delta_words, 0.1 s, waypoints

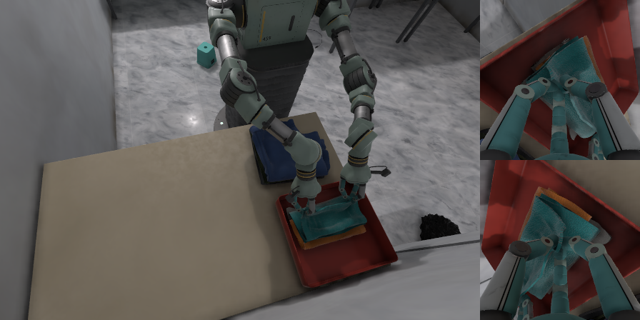R 269 806 200, 16 80 -57, -22 59 77, 0, tips 0 -10 147, 4 5 146, -5 4 147. L 447 806 252, 16 81 -57, 22 -59 -78, 1, tips 0 8 148, 2 -8 146, -7 -6 148. Base. Camera 897, 4 90 44, 100 -5 0

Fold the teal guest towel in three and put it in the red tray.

R left 2 down 6 away 4 tipaway 1 open 37t500528481i469480471m533480469 L left 1 down 6 away 3 tipaway 1 open 38t500471480i472522471m534522468 B500500500
